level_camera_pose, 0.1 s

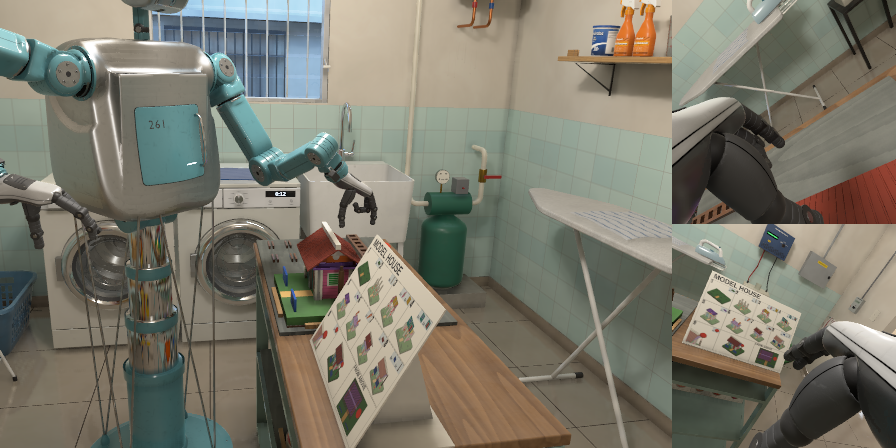R -467 319 985, 33 92 21, 94 -30 -18, 96, tips 15 -12 123, 21 106 124, 4 106 125. L 73 418 1508, 1 100 0, -91 1 -41, 52, tips 15 -1 124, 15 -93 126, 6 -44 74. Base. Camera 1450, 1 27 96, 100 -4 0
R383580496533592521594470482096t500500500i500500500m500500500 L518605627501600500409501459052t500500500i500500500m500500500 B500500500

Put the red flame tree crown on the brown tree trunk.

L522606640501600500412501453052
